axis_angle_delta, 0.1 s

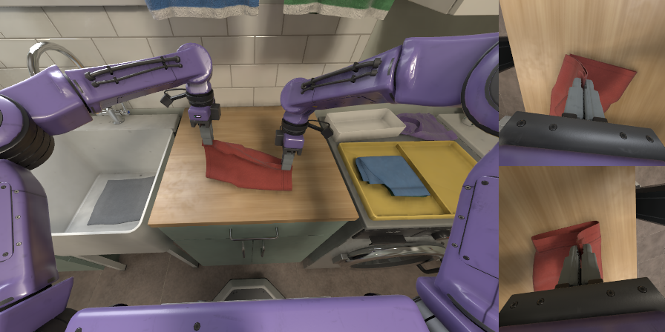R 474 -131 120, -20 3 -98, -97 10 20, 8. L 541 112 173, -12 2 -99, 99 -10 -12, 6. Base. Head -2 52. Camera 125 -2 564, 62 -2 -79, -3 -100 0

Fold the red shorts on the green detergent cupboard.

right position: 1.4 -0.2 -1.2; rotation: 0.03 1.00 0.00 3.5; gripper: 0.7
left position: 2.8 -0.5 -2.5; rotation: 0.03 1.00 0.00 1.5; gripper: 0.7
base: 0.0 0.0 0.0
